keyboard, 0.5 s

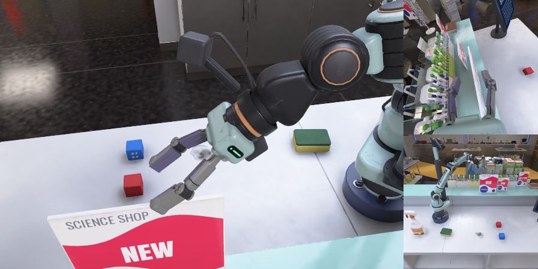R -54 283 253, -78 62 -10, -12 0 99, 46. Camera 721, -3 66 75, 100 5 0

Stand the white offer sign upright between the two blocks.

> a30 f45 s3
